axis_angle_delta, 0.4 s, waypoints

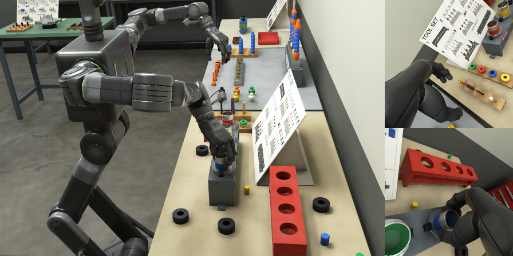R 423 -202 141, -1 -6 -100, 74 -67 3, 37, tips 15 20 124, 25 71 125, 5 72 126, -10 43 56, -22 42 51. L 360 392 272, 0 0 -100, -85 53 0, 62, tips 15 -8 124, 24 -83 126, 6 -86 125, -10 -40 67, -22 -39 60. Base. Camera 531 -1297 832, -16 87 -46, 99 14 -7

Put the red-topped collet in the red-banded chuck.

right position: -0.3 -1.0 6.6; rotation: 0.13 0.18 0.97 2.8; gripper: 4.9; thumb: 0.0 -0.6 0.0; index: -0.1 0.7 0.0; middle: 0.1 0.7 0.0; ring: 0.0 -0.2 0.8; little: 0.1 -0.4 0.5
left position: 3.0 -5.8 -7.3; rotation: 0.00 -0.02 -1.00 12.6; gripper: 4.3; thumb: 0.0 -1.5 -0.1; index: -0.1 0.8 -0.1; middle: 0.0 0.9 -0.1; ring: 0.0 -0.1 -0.2; little: 0.1 0.0 -0.2
base: 0.0 0.0 0.0
